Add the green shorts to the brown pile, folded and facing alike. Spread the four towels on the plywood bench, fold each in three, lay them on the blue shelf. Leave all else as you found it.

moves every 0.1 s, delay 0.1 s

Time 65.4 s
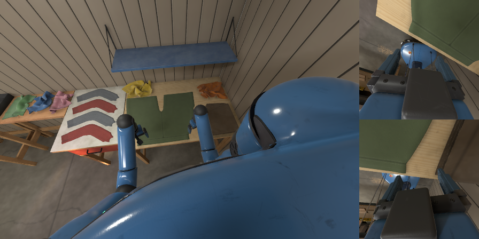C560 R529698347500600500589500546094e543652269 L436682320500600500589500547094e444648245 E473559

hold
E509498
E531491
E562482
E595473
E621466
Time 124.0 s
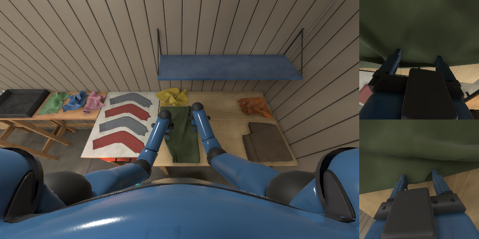C558 R527706364500600500500500600066e545642286 L477706350500600500501500400092e454648273 E500558

L482500501
L483500502
L483500502
L482499502
L482499502
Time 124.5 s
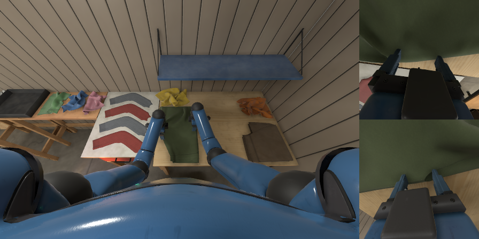C558 R527706364500600500500500600066e545642286 L467706350500600500501500400092e451648272 E500558

L483499503
L484497504
L488493507
L493489510500500500495
L498487511
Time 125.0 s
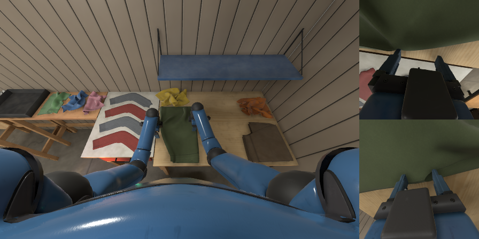C558 R527706364500600500500500600066e545642286 L459704353500600500501500400092e450648274 E500558

L500487511500500500491
L501486511
L502486511500500500488
L502489509
L501492506
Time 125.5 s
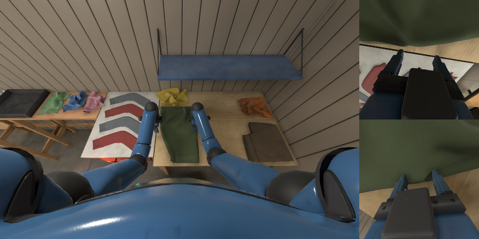C558 R527706364500600500500500600066e545642286 L459697359500600500501500400080e450645280 E500558

L501496503
hold
hold
L500499500
L501499500500500500497
L505501501
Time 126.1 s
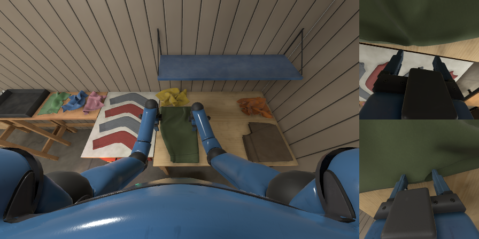C558 R527706364500600500500500600066e545642286 L459695360500600500501500400080e450645281 E500558

L511502502
L517502504
L521504505500500501491
L523506505
L522509505501500500500
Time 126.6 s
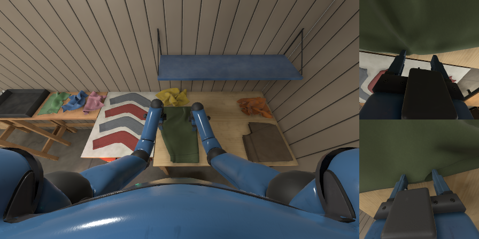C558 R527706364500600500500500600066e545642286 L469697362499600500501500400068e454643284 E500558

L517514504
L512518502
L507516501
L504512500
L502507500
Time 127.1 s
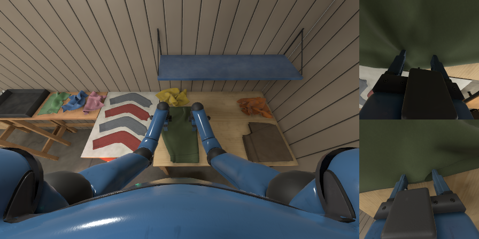C558 R527706364500600500500500600066e545642286 L475706364499600500501500400068e456642286 E500558

hold
L500500499500500500497
hold
hold
hold
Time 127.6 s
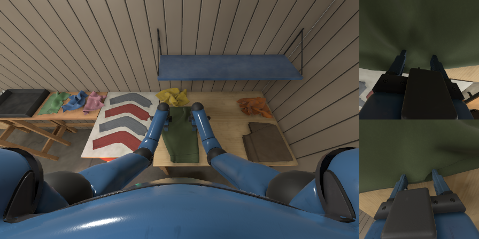C558 R527706364500600500500500600066e545642286 L475706364500600500501500400065e456642286 E500558

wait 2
R500501500 L500500500
R500502500 L500501500
R500502500 L500502500
R501502500 L500503500
R501503500 L500503501
L500503500
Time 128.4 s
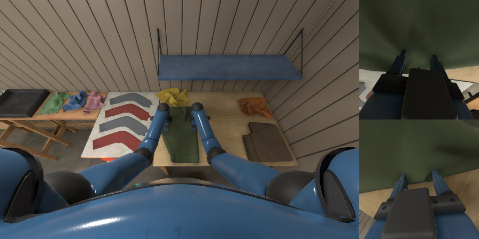C558 R527707364500600500500500600066e545642287 L475707364500600500501500400065e456642286 E500558

hold
hold
R501503500500499500494 L500503500500500500495
hold
R501503500500500500494
hold
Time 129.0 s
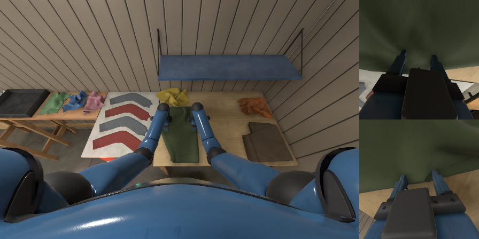C558 R527707364500600499499501600060e545642287 L475707364500600501501501400065e456642286 E500558

hold
hold
R500504500501500500493 L500503500500500500493
hold
R501503500
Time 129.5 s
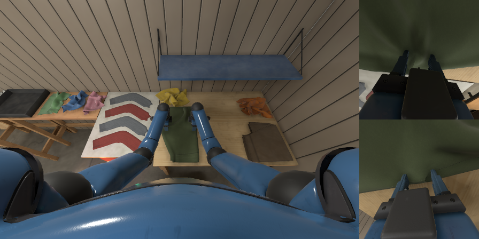C558 R527707364500600500500500600055e545642287 L475707364500600501501501400054e456642286 E500558

hold
hold
R500504501 L500504501
R500504501500500500494 L500504500500500500494
L500503500
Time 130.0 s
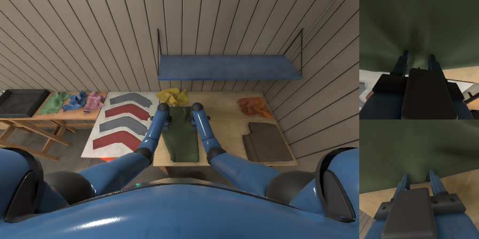C558 R527707364500600499500501600048e545642288 L475707364500600501501501400054e456642287 E500558

hold
hold
hold
hold
R501504501501499500494 L499504500500500500494
hold
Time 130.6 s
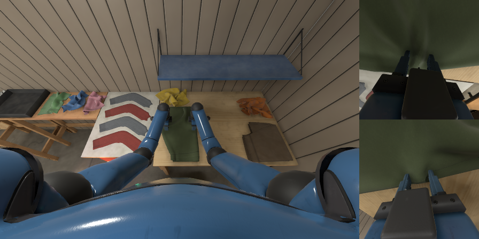C558 R527707364500600499500501600048e545642288 L475707364500600501501501400043e456642287 E500558

hold
R500503501
hold
R500504501
R500504501501500500493 L500504500500500500493
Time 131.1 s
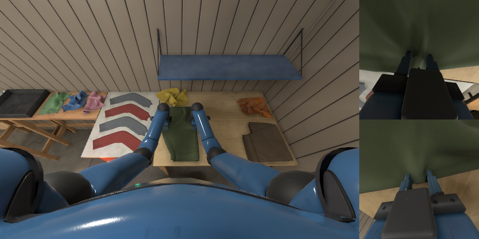C558 R527707364500600500499500600036e545642287 L475707364500600501501501400043e456642287 E500558

hold
R500503501
L499503501499500500504
hold
R500504501 L500504500
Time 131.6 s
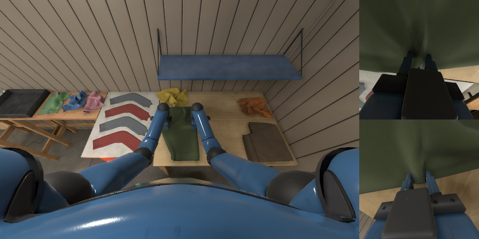C558 R527707364500600500499500600036e545642287 L475707364500600500501500400037e456642287 E500558

R500504500500500500494 L500504500500500501494
hold
R500503501 L499504500500500500500
hold
R500504501
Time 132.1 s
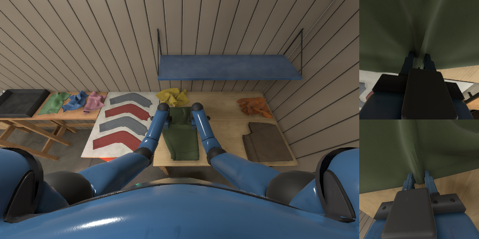C558 R527707364500600500499500600030e545642287 L475707364500600500501500400031e456642287 E500558

hold
R500504501500500500493 L500505500500500500493
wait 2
L499504500
R500504501501500500494 L499504500499500500493
hold
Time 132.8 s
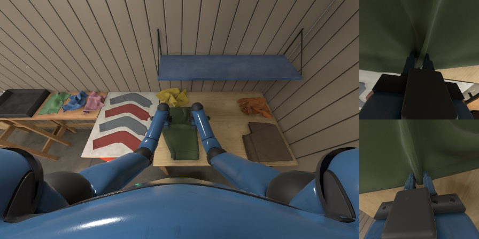C558 R527707364500600499499501600019e545642287 L475707364500600501501501400019e456642287 E500558

hold
L500505499
R501504501500500500493 L500505499500500500494
hold
R500504500
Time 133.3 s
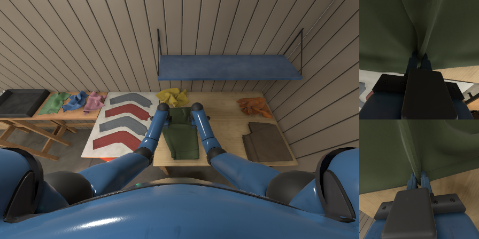C558 R527707365500600500499500600014e545642287 L475707364500600501501501400015e456642287 E500558

L499504499
R500504500500500500494 L499504499499500501493
hold
R501503500
hold
R500504500500500500495 L500504500500500500494
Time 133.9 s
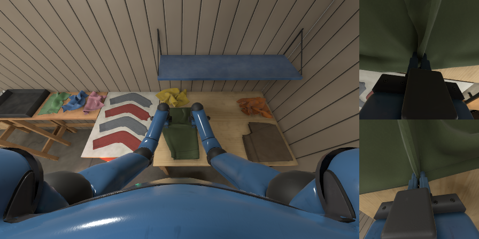C558 R527707365500600500499500600009e545642287 L475707364500600501501501400012e456642287 E500558

R500504500500500500495
L499504500499500500495
L499504500499500500495
hold
hold
hold
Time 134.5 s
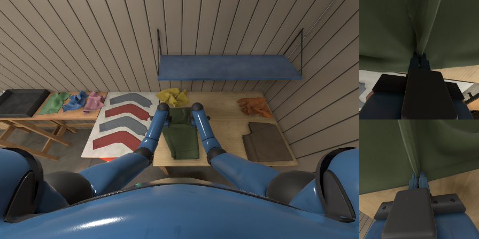C558 R527707365500600500499500600007e545642287 L475707364501600501501501400009e456642287 E500558

L499503500
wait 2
R501499500 L499499500500500501500
R501494499 L499494500
R501488499501501500500 L499488500501500501500
R500482499502501500500 L500482499
R500479499 L500480498501500500500
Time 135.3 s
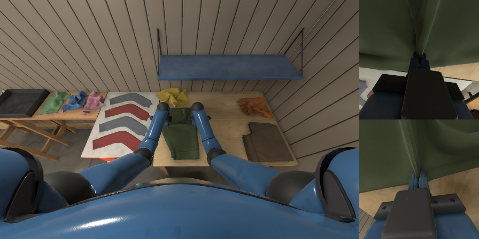C558 R527703363500600501500499600007e545643284 L475703363500600501501501400009e456643284 E500558

R501479499501500500500 L499480499502500500500
R501480499502500500500 L499480499
R500480499 L500480499501500500500
R500480500501500499500 L500480500
R501480500502500499500 L500481499501500501500
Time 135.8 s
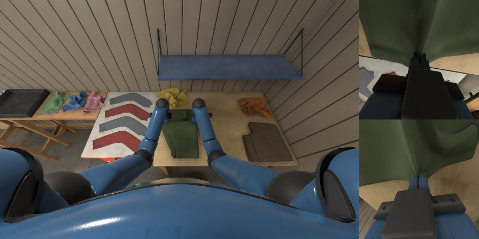C558 R527692363500600504499496600007e545644284 L475692363500600504501504400009e456643284 E500558

R501480499 L499480499502500501500
R501481499501501500500 L499481499
R500484500 L500484499
R501489500501500500500 L500489500501499500500
R501494500 L500494500
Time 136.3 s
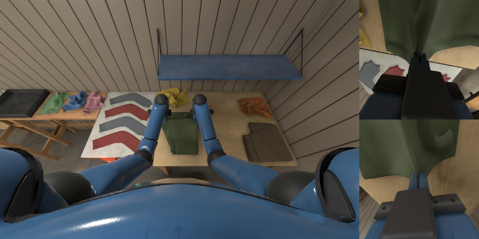C558 R527682363500600506500494600007e545643284 L475682363499600506501506400009e456643284 E500558

hold
hold
L499500500
hold
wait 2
R500495499e500496499 L500495499e500496500
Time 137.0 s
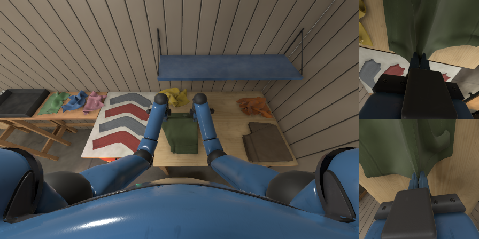C558 R527681363500600506500494600007e545644284 L475681363499600507501507400009e456643284 E500558

R500488499e500489499 L500488499e500488500
R500481500e500482500 L500481500e500481501
R501475500e500479501 L499475500e500479502
R501474499e500479501 L499474499e500479501
R500478499e500480500 L500477499e500479501
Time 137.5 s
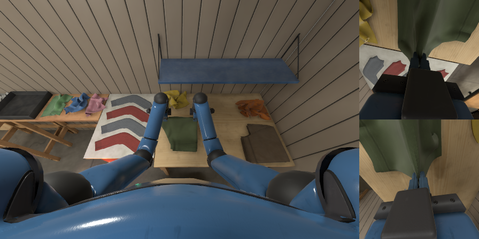C558 R527680363500600507500493600007e545643284 L475680363499600507501507400009e456643284 E500558

R500480500e500480500 L500479500e500479501
R501480500e500480500 L499480500e500480501
R501482500e500481499 L499482500e500480500
R500488499e500483498 L500488499e500482498
hold
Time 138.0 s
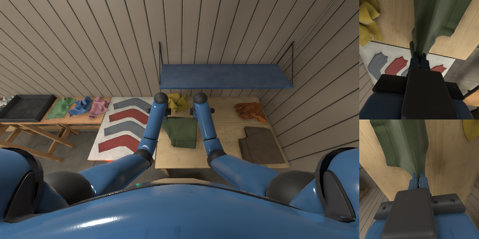C558 R527681363500600506500494600007e545643284 L475681363499600507501507400009e456643284 E500558

hold
hold
hold
hold
hold
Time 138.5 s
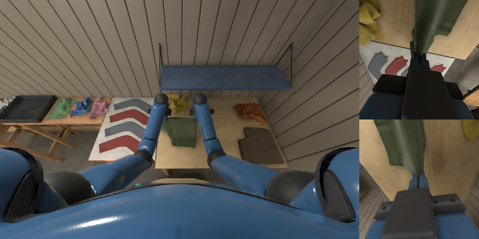C558 R527682363500600506500494600007e545643284 L475681363499600507501507400009e456643283 E500558

hold
R501493499502500500500 L499493499502500500500
R501486499504500500500 L499486498504501500500
R500479497507500500500 L500479497506501500500
R500474496509500500500 L500474497508500500500
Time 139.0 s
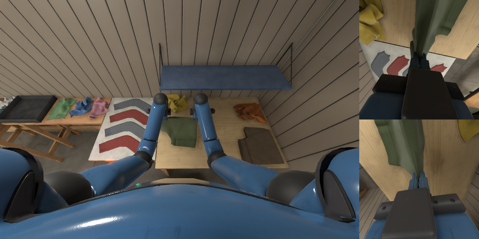C558 R527675362499599515499485599007e546644281 L475675362500599514501514401009e456644281 E500558

R499473495509501500500 L498473496509501500500
R496474493508502501500 L496474496509502500500
R492477491508504502500 L494476498509504500500
R489480489507505502500 L492480498508505500500
R485483486506506504500 L489483498508507500500
